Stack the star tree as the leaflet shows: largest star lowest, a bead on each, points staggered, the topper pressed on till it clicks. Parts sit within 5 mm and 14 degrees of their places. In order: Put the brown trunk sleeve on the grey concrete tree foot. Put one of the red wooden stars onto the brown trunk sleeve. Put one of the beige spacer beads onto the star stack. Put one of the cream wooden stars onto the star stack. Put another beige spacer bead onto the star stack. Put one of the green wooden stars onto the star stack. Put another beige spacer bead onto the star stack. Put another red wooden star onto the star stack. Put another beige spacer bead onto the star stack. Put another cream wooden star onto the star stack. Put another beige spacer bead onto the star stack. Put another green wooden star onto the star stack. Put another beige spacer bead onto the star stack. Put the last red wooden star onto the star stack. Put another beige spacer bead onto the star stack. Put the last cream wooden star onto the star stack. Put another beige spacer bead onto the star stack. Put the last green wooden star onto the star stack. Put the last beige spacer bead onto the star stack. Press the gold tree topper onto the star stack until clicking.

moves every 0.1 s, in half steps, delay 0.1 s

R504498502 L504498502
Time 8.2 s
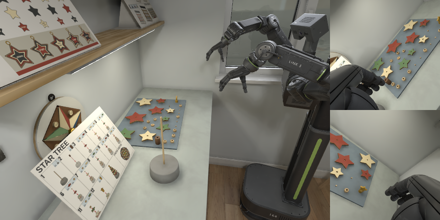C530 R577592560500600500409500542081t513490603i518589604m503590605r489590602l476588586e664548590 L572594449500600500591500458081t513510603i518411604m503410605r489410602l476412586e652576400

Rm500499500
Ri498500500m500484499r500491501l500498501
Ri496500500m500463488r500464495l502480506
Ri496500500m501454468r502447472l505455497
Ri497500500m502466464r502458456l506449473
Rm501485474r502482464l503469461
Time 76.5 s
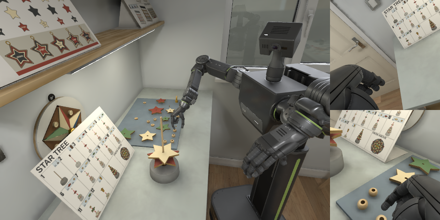C530 R512662480508587451401500484020t513516605i513562606m505536562r491534556l482532550e561601571 L558594337500600500599500516081t513510603i518411604m503410605r489410602l476412586e651576340

R464544495
R464552495e472534480
R477552497e480540487
R489544499e491536491
R497528501
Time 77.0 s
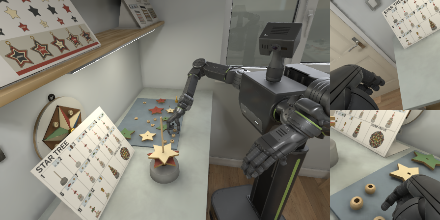C530 R506672478508587451401500483020t513516605i513562606m505536562r491534556l482532550e556606567 L557594337500600500599500516081t513510603i518411604m503410605r489410602l476412586e651576340

hold
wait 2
R502500501
hold
Rt500506500i500494500
hold
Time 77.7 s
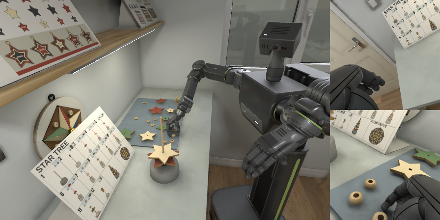C530 R505675478508587451401500484020t513517605i513562606m505536562r491534556l482532550e555609567 L558594337500600500599500516081t513510603i518411604m503410605r489410602l476412586e651576340

R501500503t500506500i500493500
Rt500505500i500493500
Rt500504500i500493500
Rt499502500i500496500
Rt500504499i501494498l501500499
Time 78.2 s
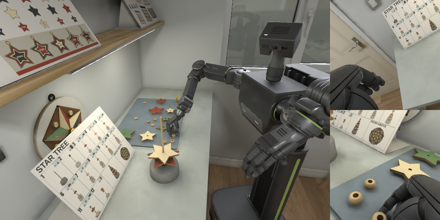C530 R505675478508587451401500484009t513523605i513553607m505536562r491534556l482532550e555609567 L558594337500600500599500516081t513510603i518411604m503410605r489410602l476412586e651576340

Rt501509497i502489496m500500498r500500498l501500498
Rt501513496i502487495m500500497
Rt500509497i501492497r500500497l501500498
Rt500506499i500495499m500500497l501500498
Rr500500498l500500498
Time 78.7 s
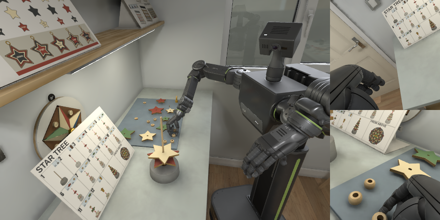C530 R505675479508587451401500484008t513524604i513552606m505536559r491534553l483533548e555609567 L558594337500600500599500516081t513510603i518411604m503410605r489410602l476412586e651576340

R502490501m500500497r500500498
R502478501i501494498l500501499
R503456499
R502436496
R499414486500498500500r500501499l500501499
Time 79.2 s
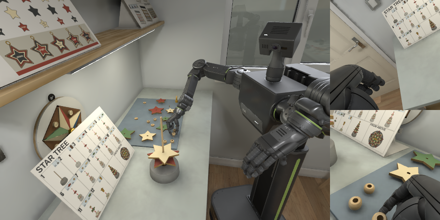C530 R505671478508587451401500484009t513523605i513552606m506536556r491534551l482533546e556607567 L557594337500600500599500516081t513510603i518411604m503410605r489410602l476412586e651576340

R495396472500494500500
R491386452500490500500e479440475
R487384434500486500500t500507498i501493498e470430463
R487384423500484500500t500509498i501492498m500501499r500501499l500500499e462428448
R485386417500482500500t500510497i501491497m500501498r500501498e461430441
